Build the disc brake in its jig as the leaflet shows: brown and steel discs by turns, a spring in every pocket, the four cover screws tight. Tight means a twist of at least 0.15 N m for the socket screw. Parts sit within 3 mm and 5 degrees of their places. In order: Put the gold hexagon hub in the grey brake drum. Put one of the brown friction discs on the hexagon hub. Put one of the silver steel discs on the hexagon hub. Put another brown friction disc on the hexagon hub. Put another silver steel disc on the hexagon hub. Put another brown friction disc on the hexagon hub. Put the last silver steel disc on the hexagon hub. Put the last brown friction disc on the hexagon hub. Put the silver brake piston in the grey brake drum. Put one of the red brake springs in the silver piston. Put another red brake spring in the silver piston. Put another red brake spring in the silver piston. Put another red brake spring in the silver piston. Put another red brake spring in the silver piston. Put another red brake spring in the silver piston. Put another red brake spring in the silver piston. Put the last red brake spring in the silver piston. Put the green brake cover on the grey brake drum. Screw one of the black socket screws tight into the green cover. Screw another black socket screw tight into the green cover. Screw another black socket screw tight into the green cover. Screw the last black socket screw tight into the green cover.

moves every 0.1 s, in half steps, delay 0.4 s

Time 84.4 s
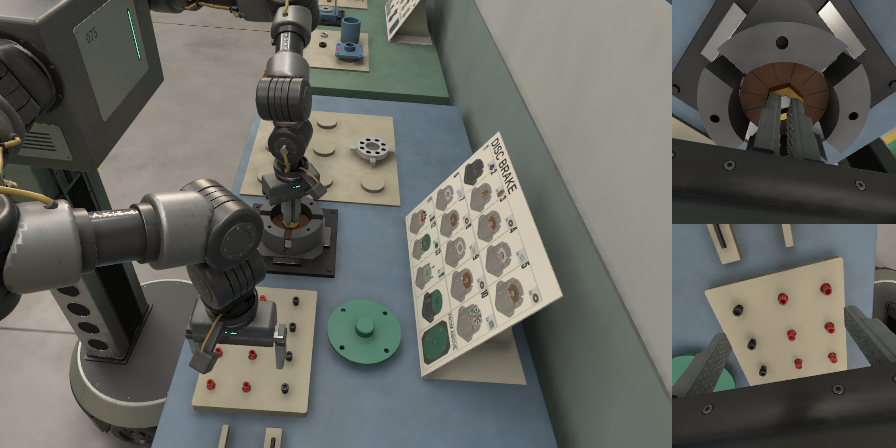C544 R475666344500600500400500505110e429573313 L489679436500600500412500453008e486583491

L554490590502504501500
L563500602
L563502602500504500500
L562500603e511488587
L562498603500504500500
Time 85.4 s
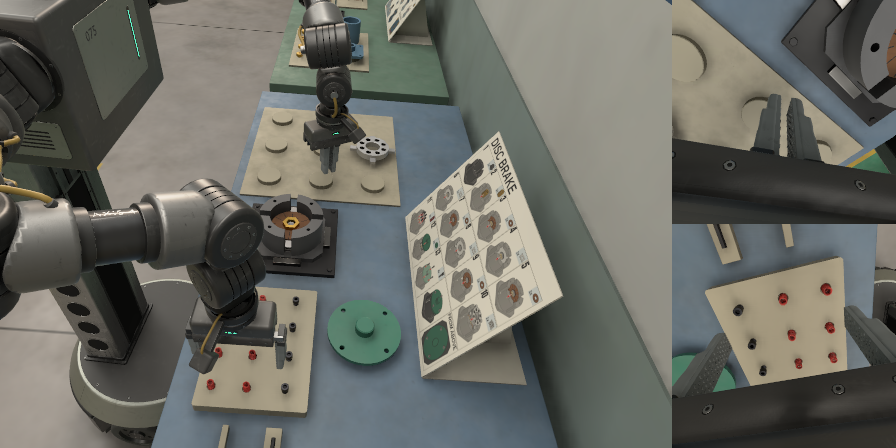C544 R475666344500600500400500505110e429572313 L510668471500600500410500457008e492573521

L560500602500504500500e493492545
L562498603500504500500
L561502601
L557514592501502498500
L550532582e502538517
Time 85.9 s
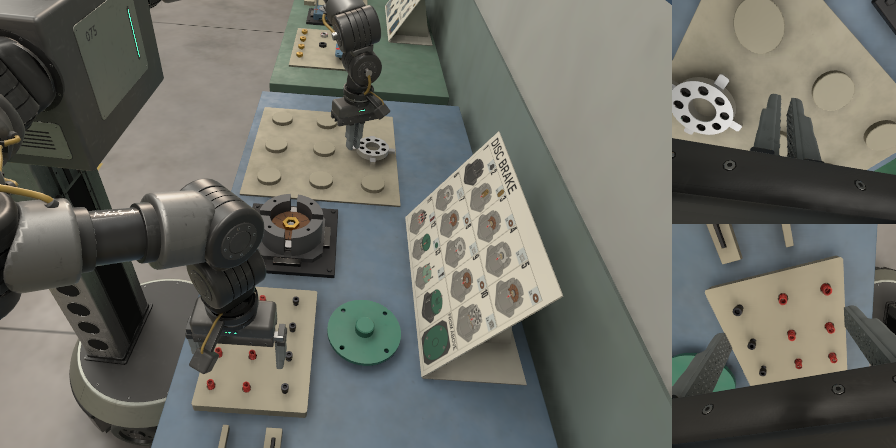C544 R475666344500600500400500505110e429573313 L525668496500600500409500459008e491572539

L533548556500502500500e504550511
L516556528
L504542508
L500520500501500498500
hold
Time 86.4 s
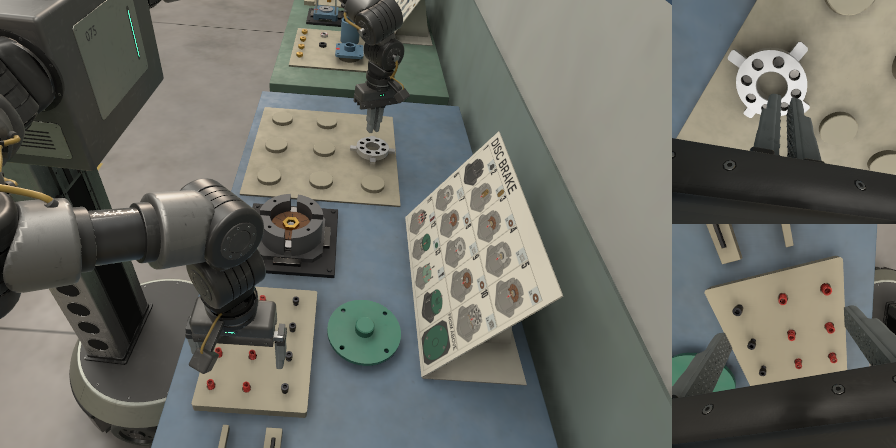C544 R475666344500600500400500505110e429573313 L539672519500600500408500461008e490575547

L498500499
L500500500
hold
hold
L500516500
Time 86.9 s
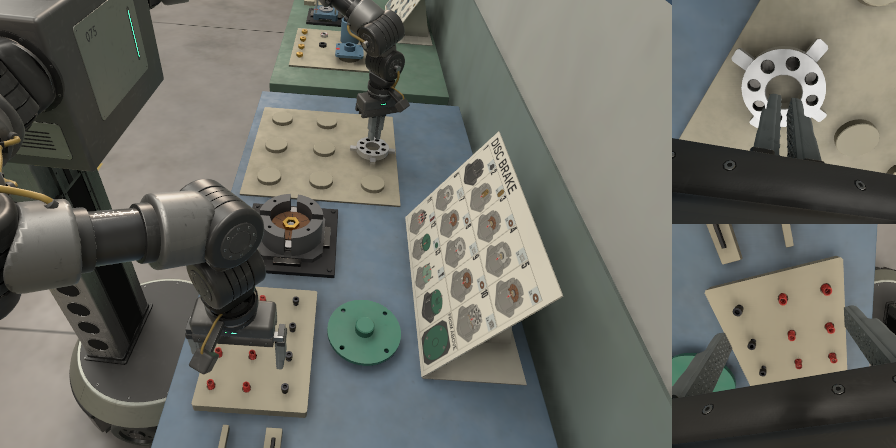C544 R475666344500600500400500505110e429573313 L540679521500600500407500462008e491582547

L500530500
L500538500
L501534498
L501522498
L500510500500500500511
L499502502
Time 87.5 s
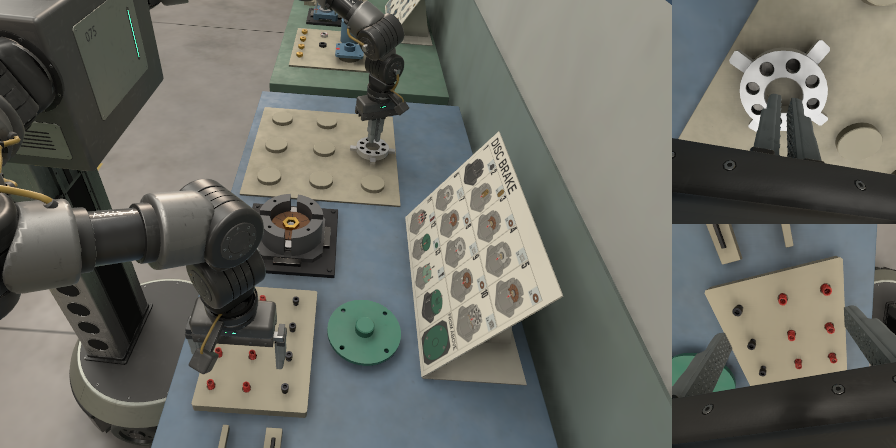C544 R475666344500600500400500505110e429573313 L540682521500600500408500462008e491584546

hold
hold
hold
hold
L500472500500500500512
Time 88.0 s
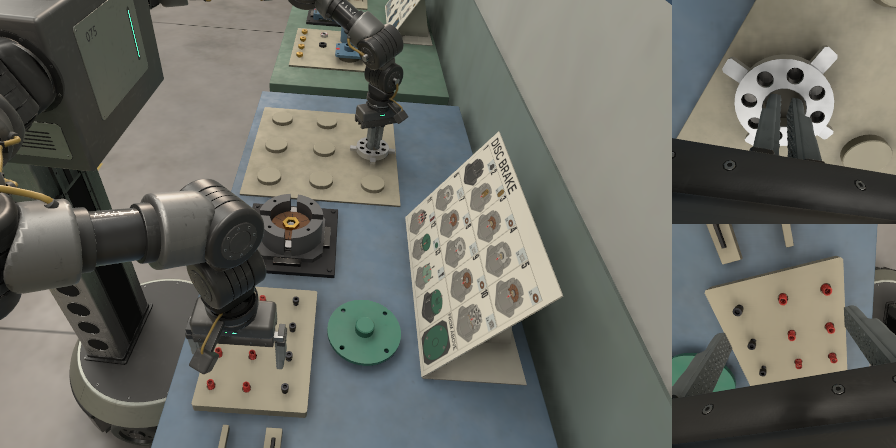C544 R475666344500600500400500505110e429573313 L541687521500600500407500462015e491588545

L500442500
L497406490
L486394476e491422508
L469412448
L453442423
L441474406
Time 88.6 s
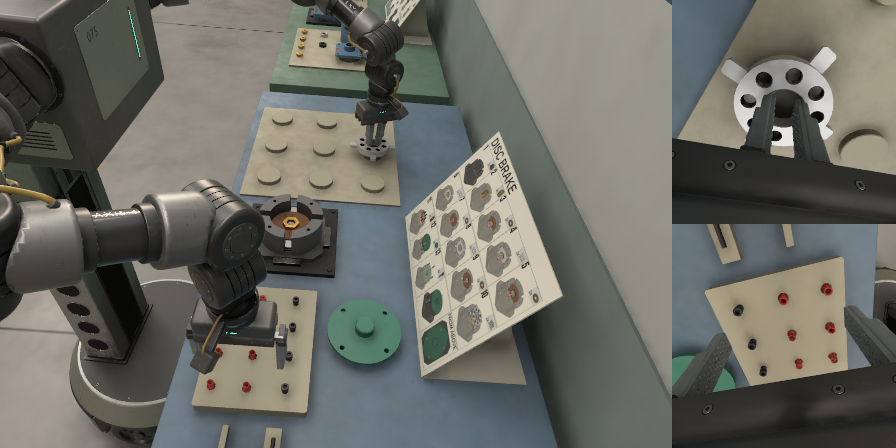C544 R475666344500600500400500505110e429573313 L541682521500600500407500462018e491585546

L440486401
L437494398
L437494398
L436496397e507494439
L437496398
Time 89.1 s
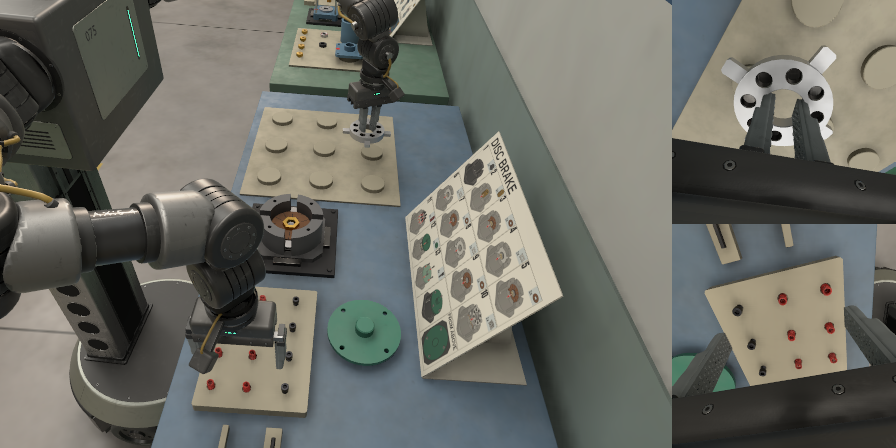C544 R475666344500600500400500505110e429573313 L533665507500600500408500462019e490573546

L437496398
L437494398
L436496400
L436496397e491488410
L436496400e485480405
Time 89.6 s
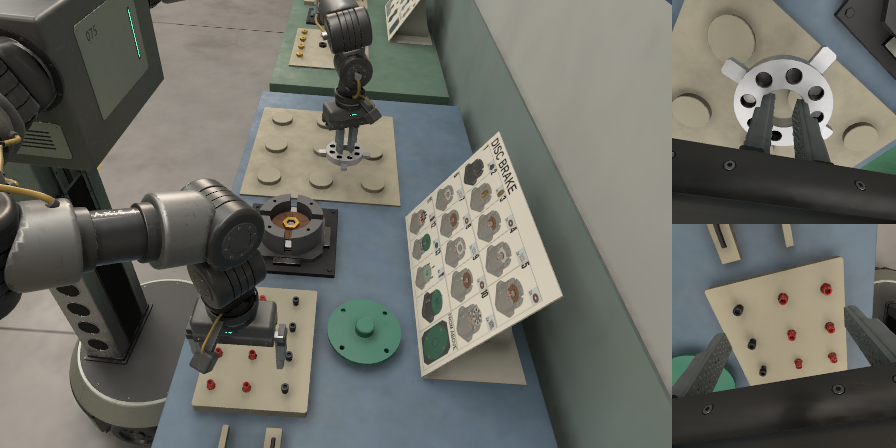C544 R475666344500600500400500505110e429573313 L517665482500600500408500462019e492572532

L437494398e481484404
L437494401
L443496408
L457506431
L471516455
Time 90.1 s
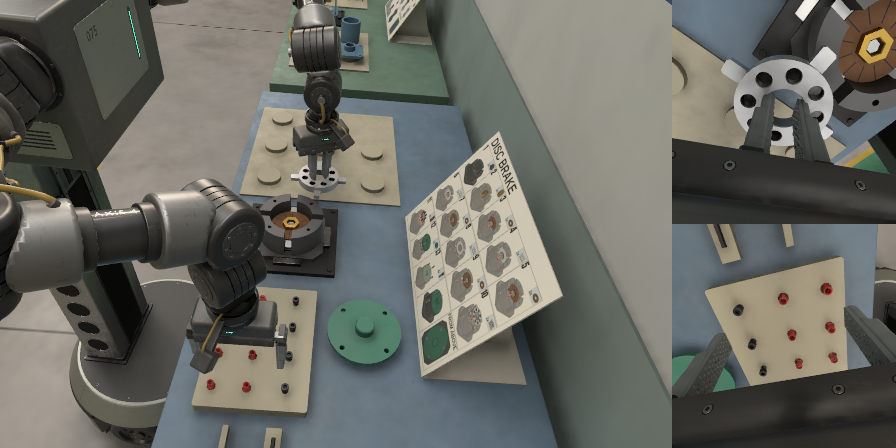C544 R475666344500600500400500505110e429573313 L502665457500600500408500462019e491572512

L486516482
L495508496
L500500503
hold
hold
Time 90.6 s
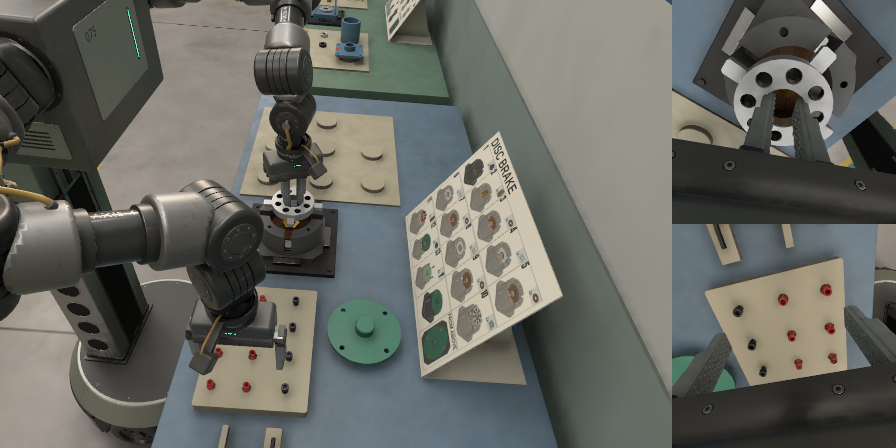C544 R475666344500600500400500505110e429573313 L489667436500600500408500462019e486574493

hold
hold
hold
hold
hold
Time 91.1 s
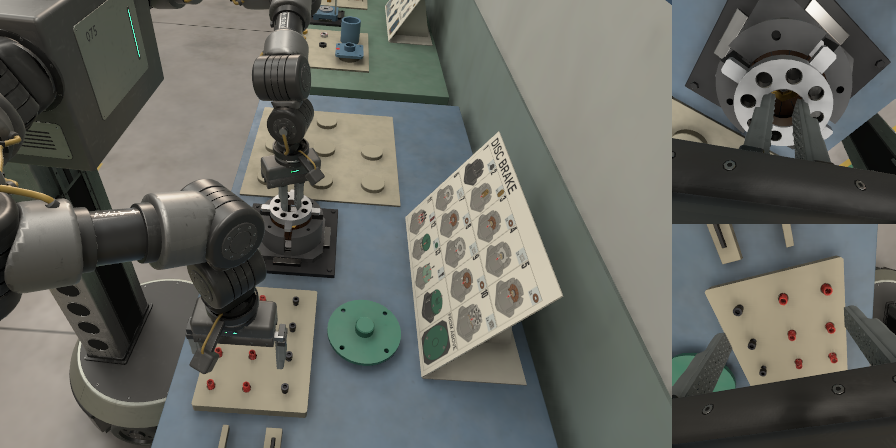C544 R475666344500600500400500505110e429573313 L489669436500600500407500462019e486575492

hold
L500504500
L501512498
L501510498
L500504500
L497498500
hold
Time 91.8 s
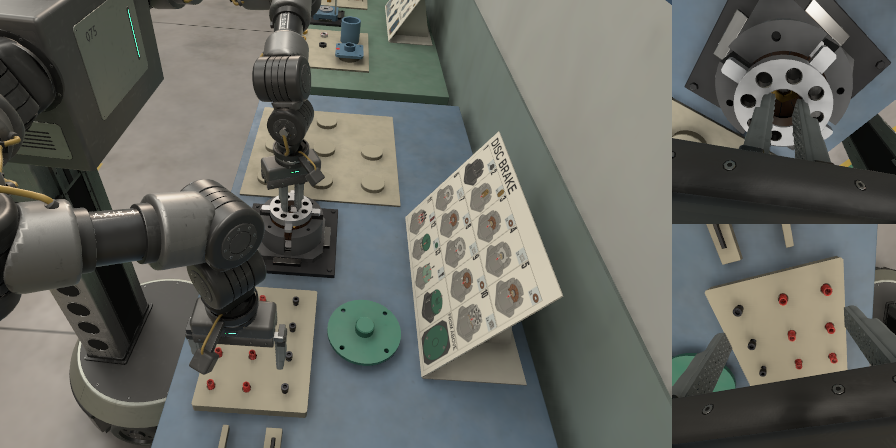C544 R475666344500600500400500505110e429573313 L489670436500600500407500462019e486576492

hold
L500498500
L500498500
L500500500
hold
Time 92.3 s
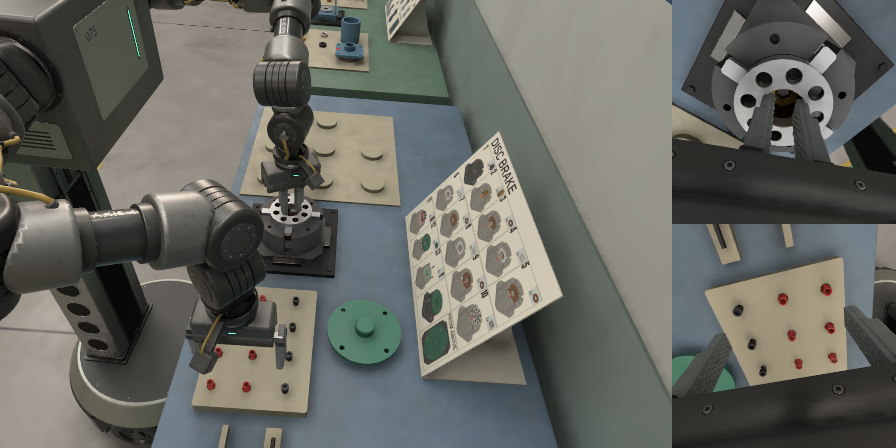C544 R475666344500600500400500505110e429573313 L489671436500600500407500462019e486577492

hold
L499496502
hold
hold
hold
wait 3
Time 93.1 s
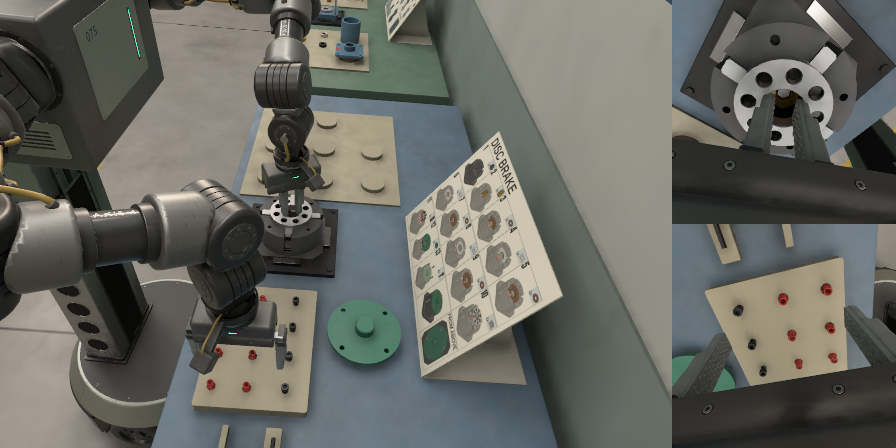C544 R475666344500600500400500505110e429573313 L489672436500600500407500462019e486578491

L500512500
L500528500
L499532502
L499524502
L497512500
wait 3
L500498500
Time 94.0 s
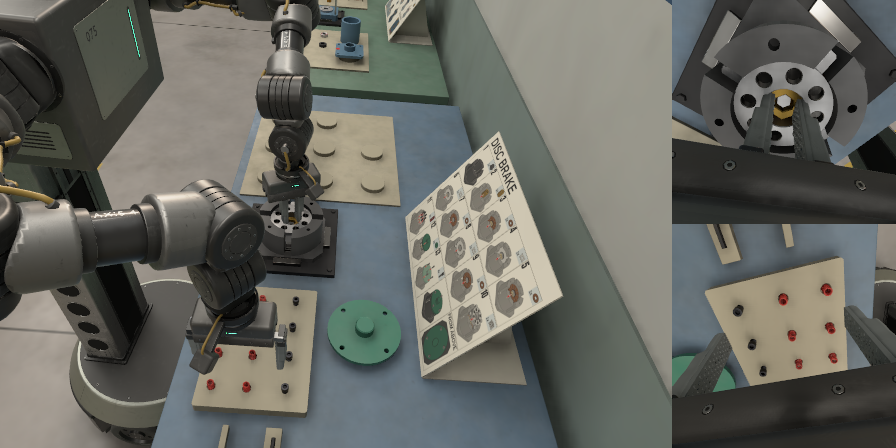C544 R475666344500600500400500505110e429573313 L489678436500600500407500462019e486582491

L500498500500502500493
hold
L500498500500500500500
hold
hold
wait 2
